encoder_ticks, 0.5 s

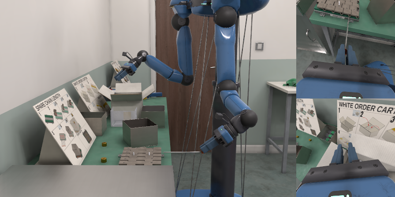R joints 22 -12 137 23 -74 156, 485 -287 266, 82 8 -57, 10 -99 0, 19. L joints 67 4 79 54 -90 82, 387 478 41, 71 -38 -59, -47 -88 0, 11. Torso joints 791. Base. Camera 1144 1506 512, -43 -88 -19, -90 44 -1
2298,1907,3609,2315,1202,3827,19,2810,2099,2947,2658,1024,2978,11,791,0,0,2048

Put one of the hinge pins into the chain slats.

2298,1907,3610,2315,1202,3827,19,2777,2093,2958,2661,1047,3001,0,791,0,0,2048
